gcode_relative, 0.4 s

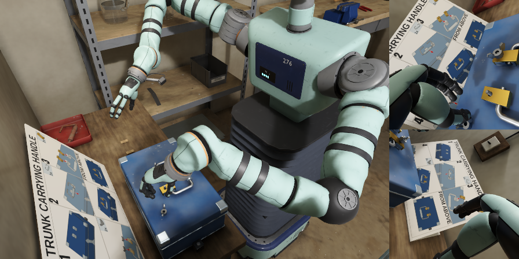R 543 -262 187, 42 -2 -91, 75 57 33, 81, tips 13 -10 103, 18 86 105, 3 89 105. L 593 79 160, 1 0 -100, -80 60 -1, 24, tips 13 -21 105, 21 -58 106, 6 -57 105. Base. Camera 729 442 690, -42 -63 -65, -82 57 -2

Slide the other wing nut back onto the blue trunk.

T2 G91 G1 X7.4 Y24.3 Z-14.3 A0.4 B0.3 C-0.9 S23.5
